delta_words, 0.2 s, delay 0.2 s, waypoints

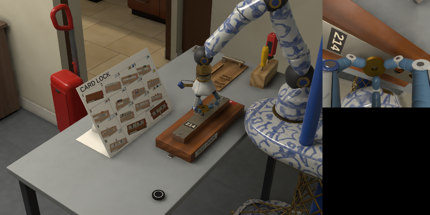R 177 1047 1530, 6 100 7, 60 -9 80, 40, tips 0 -32 133, 23 12 131, -23 13 132. Base. Camera 1151, 0 56 83, 100 0 0

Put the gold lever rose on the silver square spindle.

R down 22 tipaway 1 tipleft 1 close 14t500505498i497496497m503495498 B500500500
